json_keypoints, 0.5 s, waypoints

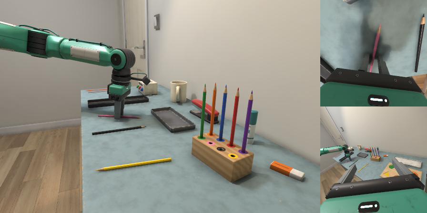R 506 -473 1105, 73 65 -22, 65 -76 -7, 110. L 662 233 793, -11 6 -99, -49 -87 0, 27. Camera 552 -485 1050, 34 89 -30, 93 -36 0
{"right": {"points": [418.6, -551.4, 1131.0, 463.7, -424.4, 1109.5, 548.4, -522.5, 1100.5]}, "left": {"points": [674.6, 225.3, 912.2, 650.5, 212.3, 793.1, 673.2, 253.1, 793.2]}}

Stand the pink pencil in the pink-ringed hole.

{"right": {"points": [419.4, -551.8, 1130.4, 464.5, -424.8, 1108.9, 549.2, -523.0, 1099.7]}, "left": {"points": [674.7, 224.7, 910.4, 656.9, 223.4, 791.3, 666.6, 240.8, 791.3]}}
